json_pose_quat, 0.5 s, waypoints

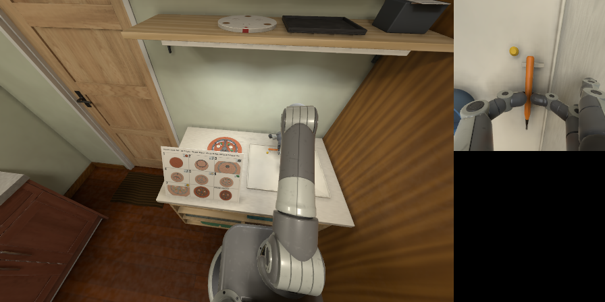R 732 -135 880, 5 0 -100, 100 -3 5, 5, tips 0 -17 157, 30 107 171, 0 12 159, -30 103 172. Base. Camera 16 164 1702, 63 6 -77, 10 -100 0
{"arm": {"position": [0.732, -0.135, 0.880], "rotation": [0.019, 0.717, 0.697, 0.018], "gripper": 0.005, "thumb": [0.000, -0.017, 0.157], "index": [0.030, 0.107, 0.171], "middle": [0.000, 0.012, 0.159], "ring": [-0.030, 0.103, 0.172]}, "base": [0.000, 0.000, 0.000]}

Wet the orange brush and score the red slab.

{"arm": {"position": [0.723, -0.133, 0.918], "rotation": [0.002, 0.732, 0.680, 0.039], "gripper": 0.000, "thumb": [0.000, -0.009, 0.153], "index": [0.030, 0.112, 0.167], "middle": [0.000, 0.000, 0.154], "ring": [-0.030, 0.102, 0.172]}}
